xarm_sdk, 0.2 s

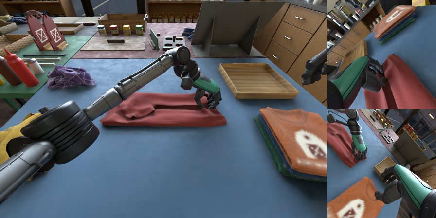R 471 -369 188, 1 -1 -100, 95 33 0, 35, tips 15 22 124, 21 72 125, 4 72 125, -13 73 121, -28 74 109. L 576 -158 14, -1 -7 -100, 1 100 -7, 14, tips 16 -38 121, 21 -64 124, 4 -69 124, -13 -67 121, -28 -69 109. Base. Head 0 30. Camera 205 0 378, 70 0 -71, 0 -100 0
right.set_servo_cartesian([470.6, -369.4, 188.1, 179.8, 0.5, 109.0])
right.set_gripper_position(313)
right.move_thumb(15.0, 21.5, 123.9)
right.move_index(21.2, 72.0, 125.2)
right.move_middle(4.4, 71.8, 125.3)
right.move_ring(-12.6, 72.5, 121.2)
right.move_little(-27.9, 74.2, 109.3)
left.set_servo_cartesian([575.8, -157.7, 13.6, -175.7, -0.7, 179.4])
left.set_gripper_position(120)
left.move_thumb(16.3, -37.7, 120.7)
left.move_index(20.8, -63.9, 123.8)
left.move_middle(3.8, -68.6, 124.0)
left.move_ring(-12.6, -67.5, 121.4)
left.move_little(-27.7, -69.4, 109.4)
base.move(0.0, 0.0, 0.0)
head.move(0.0, 30.1)

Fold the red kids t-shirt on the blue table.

right.set_servo_cartesian([470.8, -369.5, 187.8, 179.9, 0.5, 109.0])
right.set_gripper_position(317)
right.move_thumb(15.1, 21.6, 124.0)
right.move_index(21.3, 72.1, 125.2)
right.move_ring(-12.6, 72.6, 121.1)
right.move_little(-27.7, 74.2, 109.5)
left.set_servo_cartesian([576.2, -155.5, 12.2, -175.7, -0.8, 179.4])
left.set_gripper_position(56)
left.move_thumb(16.3, -42.2, 120.2)
left.move_index(20.8, -59.9, 123.3)
left.move_middle(3.9, -64.7, 124.0)
left.move_ring(-12.6, -63.5, 121.3)
left.move_little(-27.7, -65.5, 109.4)
base.move(-0.1, 0.0, 0.0)
head.move(-0.2, 30.1)
